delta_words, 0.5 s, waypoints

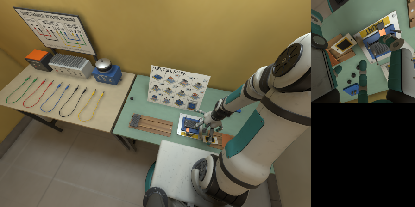R 329 782 300, -1 100 2, 11 -2 99, 144, tips 0 -119 127, 68 -22 147, 69 95 129, 2 -4 136, -69 -22 147. Base. Camera 909, 0 86 51, 100 0 0

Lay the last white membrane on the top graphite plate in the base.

R right 11 down 3 near 8 tipnear 1 ccw 3 open 1t500500501i500500500m500500500r500500500l500500500 B500500500
